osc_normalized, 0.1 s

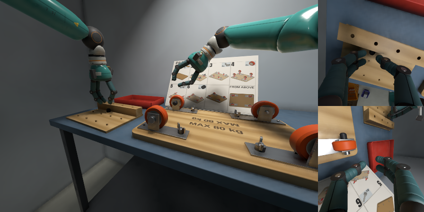R 711 -11 146, 13 71 -70, 24 66 71, 22, tips 0 -20 146, 12 18 147, -12 19 147. L 618 304 63, 14 1 -99, -10 -99 -3, 21, tips 0 20 146, 12 -18 147, -12 -19 147. Base. Camera 191 12 158, 96 12 -25, 13 -99 0

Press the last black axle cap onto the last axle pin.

[0.000, 0.000, 0.000, 0.000, 0.000, 0.000, 0.65, 0.000, 0.000, 0.000, 0.000, 0.000, 0.000, 0.000, 0.000, 0.000, 0.000, 0.000, 0.000, 0.000, 0.000, 0.000, 0.66, 0.000, 0.000, 0.000, 0.000, 0.000, 0.000, 0.000, 0.000, 0.000, 0.000, 0.000, 0.000]
